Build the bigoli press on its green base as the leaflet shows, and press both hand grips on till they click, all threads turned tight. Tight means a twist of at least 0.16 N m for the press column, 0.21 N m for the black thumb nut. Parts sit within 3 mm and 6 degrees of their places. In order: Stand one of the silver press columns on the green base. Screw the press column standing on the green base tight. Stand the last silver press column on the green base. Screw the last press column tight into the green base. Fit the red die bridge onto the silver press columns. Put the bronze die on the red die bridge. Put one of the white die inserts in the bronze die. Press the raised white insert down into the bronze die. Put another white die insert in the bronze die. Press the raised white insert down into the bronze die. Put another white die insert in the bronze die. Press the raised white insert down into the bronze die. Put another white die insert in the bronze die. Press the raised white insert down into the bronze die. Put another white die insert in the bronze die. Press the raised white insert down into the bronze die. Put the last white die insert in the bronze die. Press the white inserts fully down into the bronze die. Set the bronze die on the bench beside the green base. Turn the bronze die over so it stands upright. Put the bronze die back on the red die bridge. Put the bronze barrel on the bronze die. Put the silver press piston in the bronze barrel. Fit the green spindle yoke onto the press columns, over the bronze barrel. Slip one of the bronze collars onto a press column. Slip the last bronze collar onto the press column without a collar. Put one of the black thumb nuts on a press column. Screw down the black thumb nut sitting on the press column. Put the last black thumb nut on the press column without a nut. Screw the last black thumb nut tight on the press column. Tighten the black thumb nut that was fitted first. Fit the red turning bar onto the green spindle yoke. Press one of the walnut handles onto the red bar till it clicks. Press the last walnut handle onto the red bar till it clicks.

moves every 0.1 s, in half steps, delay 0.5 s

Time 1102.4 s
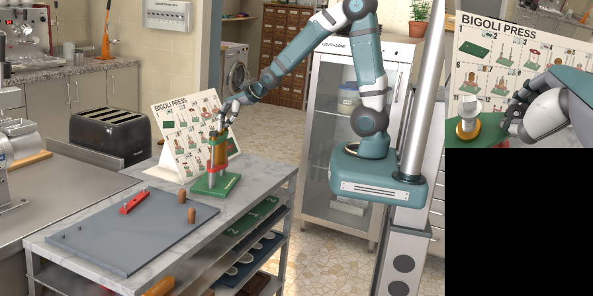C519 R508616643463590478448500586017t524531623i524562625m506565625e601509601

Rt491523491
hold
R504498501500500500500t491524490i498487495m499485494
hold
hold
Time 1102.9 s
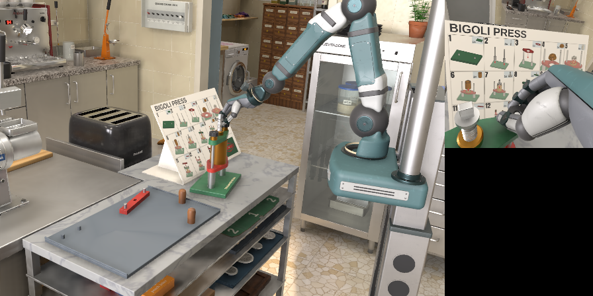C519 R508617644455586478455500589011t529534623i523559624m506562625e600509601

hold
hold
R502500502500500500500
hold
hold
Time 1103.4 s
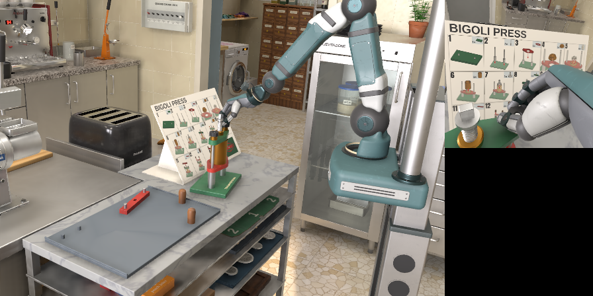C519 R508616644455586478455500589010t527534623i523558624m506561625e600509602

hold
Rt495516495i499494498m500492497
Rt499503500i500499500m500498500
Rt500498500i500502500m500502500
Rt500497500i500504500m500504500
Rt497493500i500509500m500508499
Rt492488500i500515500m501512499
Rt490490501i500511501m501508500
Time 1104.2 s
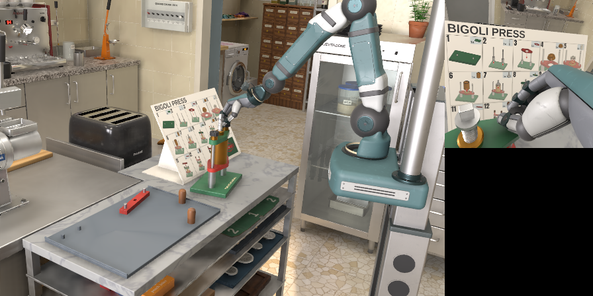C519 R508616644455586478456499590010t527533623i523557624m505561625e600509602

Rt492495501
Rt495499500
Rt497500500m500499500
R500498500503494493500
R500496498514476477500
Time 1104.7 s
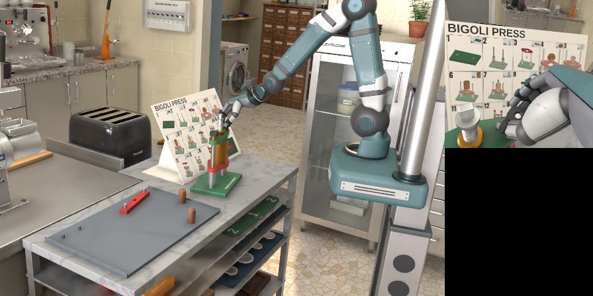C519 R508616644455586478455500589032t523524624i523570625m506572625e600509602

R500494498523460466500
R495494497526452465500
R493496497529448469500
R493498495530448473500
R495500495530448477500
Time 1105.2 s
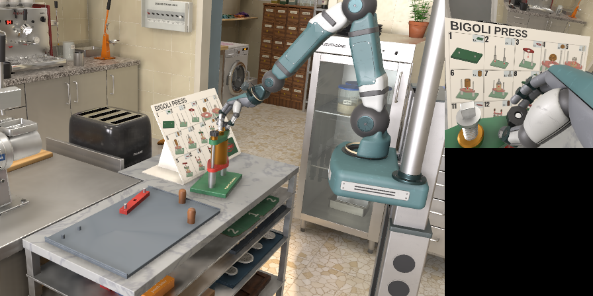C519 R508616644460589478451500587037t516520624i523573626m506573625e600509602

R497500492533446480500
R497500492534446484500
R499500492536446488500
R501502492539446493500
R501502492540450497500
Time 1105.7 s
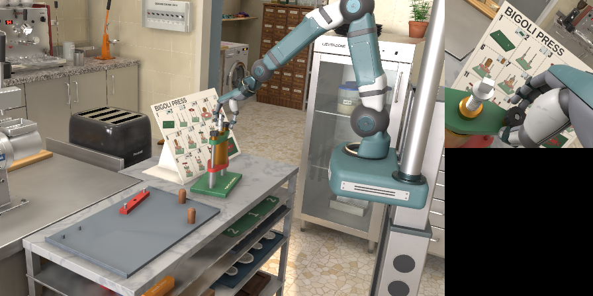C519 R508616644495600494417500556037t516520624i523573626m506573625e598509602

R503502491536458498500
R501500496520478499500
R500500498
hold
hold
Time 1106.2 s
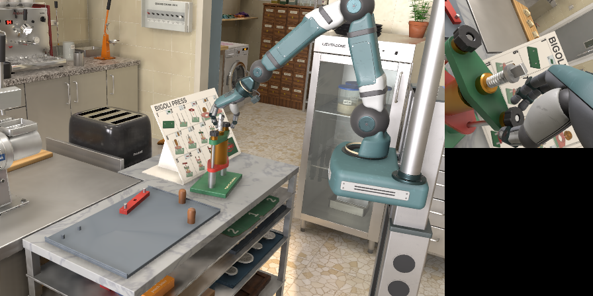C519 R508616643502596529400499508037t516520624i523573626m506573625e598509601

R500500500500500500500
Rt499503500i500496500m500497500
Rt499505500i500495500m500495500
Ri500495500m500495500
Rt500499500i500494500m500495500
Ri500495500m500495500
Ri500494500m500495500
Ri500494500m500495500
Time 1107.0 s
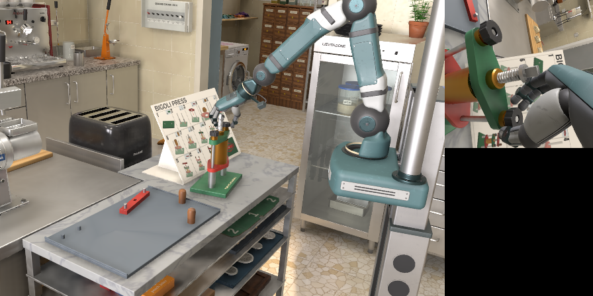C519 R508616643497591541400500493036t515521624i523572626m506572625e599509600

Ri500494500m500495500
Rt500504499i500498499m500499499
Rt501516497i499493497m500494497
Rt502527493i498488495m499489495
Rt503532490i497485494m499486493
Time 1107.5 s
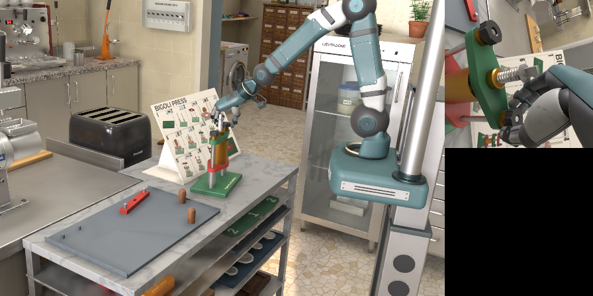C519 R508616643497591541400500493028t515521624i523563626m506564625e599509600

Rt503525493i498488496m499489495
Ri498487496m500488495
Rt504528491i498485495m500486494
R498498500492510499500
R498498502482520499500t503522494i497489496m499489496
R499498504478526500500t503525492i497488495m499488494
R499498504476530502500t504529491i497487495m499487494
R499498506476530504500t505531489i497486494m499485493
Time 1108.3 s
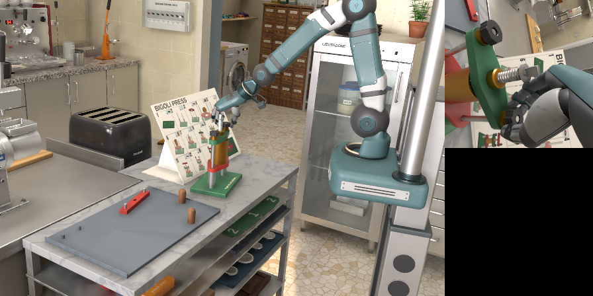C519 R508616643497591541400500493021t514524624i524559625m506561625e599509600

R501498506478530504500
R501498506479530506500
R501498508479532508500t507531489m500484493
R504500510479532508500
R504500510481532507500
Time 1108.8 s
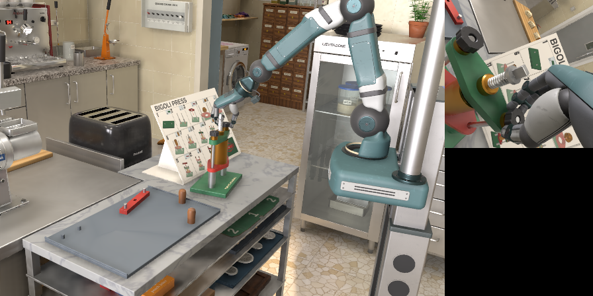C519 R508616643503597523401500514020t513524624i524558625m506561625e598509601

R506500509481532509500t511531489
R506500509482532511500
R505500507482532511500t514530490i498489496m498481492
R507500507482532511500
R509502507482532513500
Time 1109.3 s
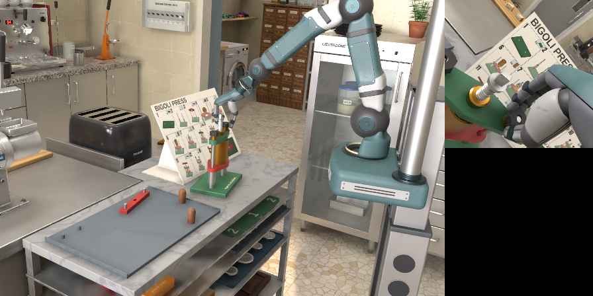C519 R508616643501600503409500541019t510525624i524556624m507563625e598509602

R512502508482532515500t505527490m496480491
R514504508483530517500t496520492i498492496m497484493
R515504506485528517500
R515502506488520510500t494518493i498492497m499482493
Rt495520491i498490496m498480492
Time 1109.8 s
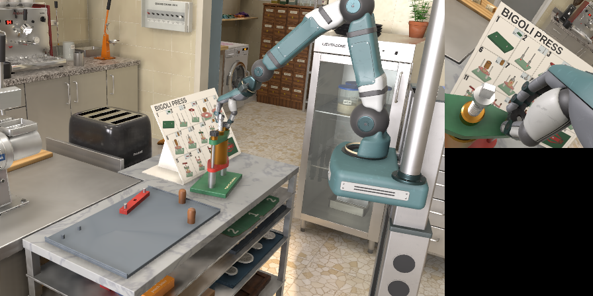C519 R507616643489599487424500565012t521531623i523553624m509563625e598509602

hold
Rt495521491i497489496m498479492
hold
R505498503500500500500
Rt494523490i498487494m494479491
